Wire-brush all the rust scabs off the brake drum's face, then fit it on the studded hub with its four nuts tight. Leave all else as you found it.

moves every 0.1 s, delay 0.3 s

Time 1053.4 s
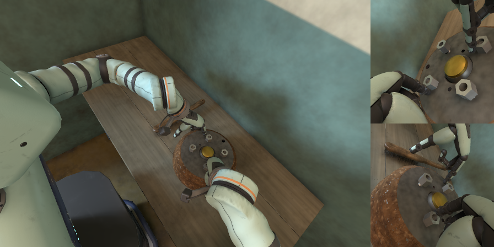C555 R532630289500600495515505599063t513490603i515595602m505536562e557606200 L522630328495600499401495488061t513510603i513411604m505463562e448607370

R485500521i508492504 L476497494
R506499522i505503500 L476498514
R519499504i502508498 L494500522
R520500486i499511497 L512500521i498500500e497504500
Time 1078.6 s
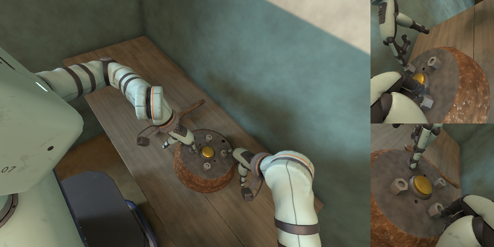C555 R550630300502600496467504594063t513490603i508595600m505536562e557610213 L509630313494600500401494514062t513511603i514409603m505463562e444609372

R519502495i503493503 L516501515i494498499
Ri501491503 Li497495498
L502498499i497498499
Ri498501500 Li499500500
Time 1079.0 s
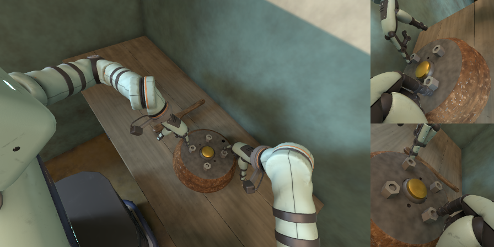C555 R553630302502600495463505593061t513490603i515590604m505536562e557609215 L508630321494600500401494514060t513511603i515413605m505463562e439610373

Ri497505499
hold
Ri499502499
R499499501
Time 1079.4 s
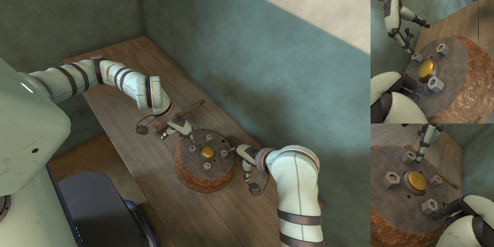C555 R554630301503600495462505592059t513490603i514587605m505536562e557609215 L509630320494600501401494514061t513511603i513411604m505463562e440610373

R499498500
hold
hold
hold
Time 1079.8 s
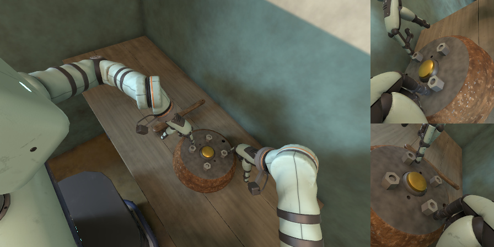C555 R554630302502600495462505592059t513490603i513586605m505536562e557609215 L509630321494600500401494514061t513511603i513411604m505463562e440610373

R494498488 L507499489
R488497479 L512499479
R481498487e498504491 L500498477
R476498502i503505499e498506508 L483498481
R485498517i503508498 L477498499i501501501
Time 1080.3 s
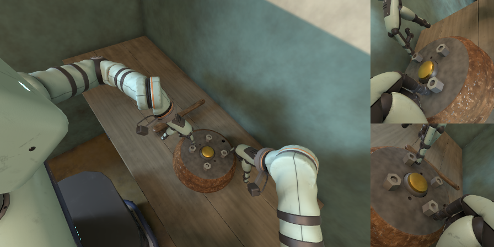C555 R553630299503600495463505593058t513490603i511585605m505536562e557609210 L512630318494600500401494513061t513511603i511411604m505463562e445610371

R501498524i502511497 L481499517
R516499514i499510496 L498500523
R522500497i499506498 L515500519i498499500
R512500482i499500500 L521499500i498497499e514504492
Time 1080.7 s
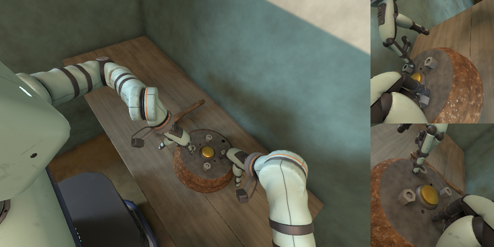C555 R547629300503600495462505592058t513490603i515586605m505536562e557610216 L506630313495600501401494514061t513511603i515411604m505463562e441609373

R496498476i499496502 L517498482i499496498
R481498486i500494503 L500497477
R473498501i505493504 L483497481
R476498514i507493504 L475497497i501500500
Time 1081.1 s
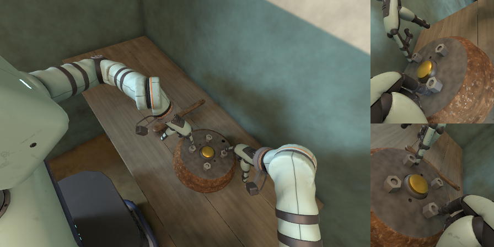C555 R553630298503600495463505593063t513490603i508595601m505536562e557609211 L512630317494600500401494513061t513511603i511411604m505463562e444610371

R485499520i507495503 L476497514
R498500512i507502501 L492497522
R508501499i507510498e499504503 L511499521i498498499e499506498
R506501486i508511498 L521500506i497494498
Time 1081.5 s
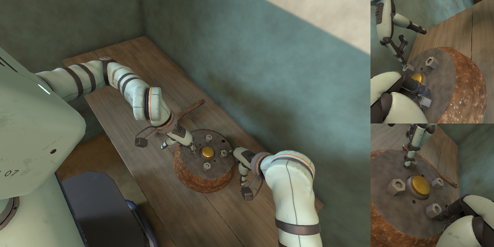C555 R551629300503600497468504595056t513490603i509580606m505536562e557609214 L507630313494600501401494514061t513511603i515412604m505463562e441609373

R495501478i507509498 L520500486i496491497
R482501486i507506499 L504498476i498490496
R473499499i511501501 L485496477
R476498512i512499502 L475496495i502497499
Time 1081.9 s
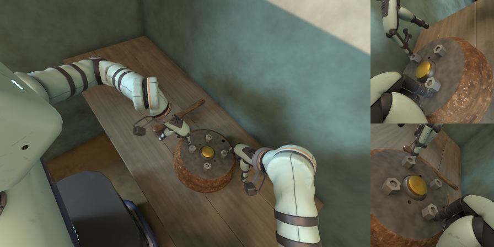C555 R553630299503600495464505593060t513490603i510589603m505536562e557610211 L511630319494600500401494513059t513511603i512416605m505463562e444610371

R484498520i513500502 L476497515i502499500
R497499513i514505500 L492498523i501502501
R507500500i514512497 L511498522i497506502e499506498
R504501487i513509498 L520499508i490508503
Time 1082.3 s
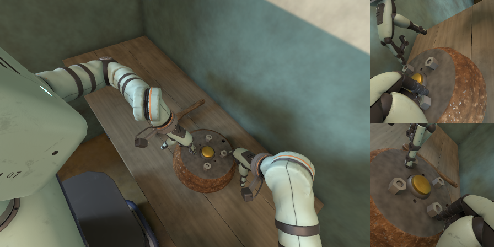C555 R551630300502600496468504595057t513490603i509582605m505536562e557609214 L507630313494600501401494514063t513511603i514406602m505463562e441609373

R494501480 L520500493i483507502
R481500488 L505500487i481504500
R472497501i514493504e498505507 L485498486i488505500
R477497513i516492505 L475496498i494505501
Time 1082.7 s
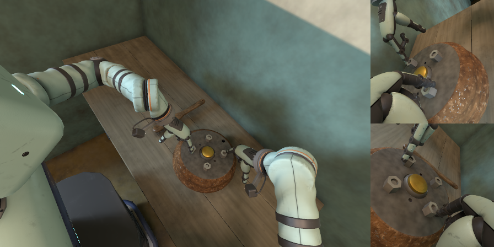C555 R553630298503600495465505594065t513490603i510598599m505536562e557609211 L512630315494600500401494516062t513511603i520409604m505463562e444610371

R486498519i517493504 L477496513
R503498509i515489506 L492497522i496510503
R518499497i501493503 L512497525i492512503
R514502486i493499500 L517488521i489512503e504494501
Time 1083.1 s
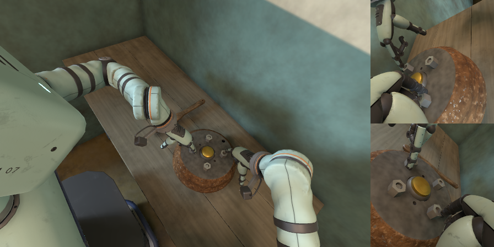C555 R549630302502600496465505594062t513490603i521593603m505536562e557610215 L506630314494600500401494515064t513511603i516405602m505463562e441609373

R501503481i488495502 L511479517i483508501
R488502490i486488505 L507481513i478504500
R480500504i488488504 L501492504i494498499
R488498516i491492502 Li502494499
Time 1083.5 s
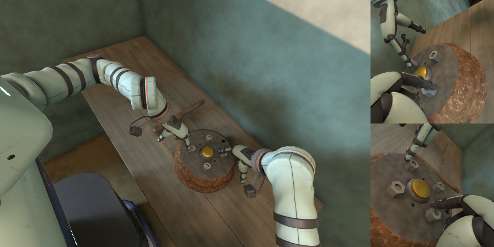C555 R551629298502600496462505592065t513490603i527598600m505536562e556610211 L508626319494600501402494518059t513511603i523415606m505463562e440606374

R502497520i494496500 Li503495499
R516498510i494501499 Li503496499
R523499496i493500499e500502499 Li502498500
R513499482
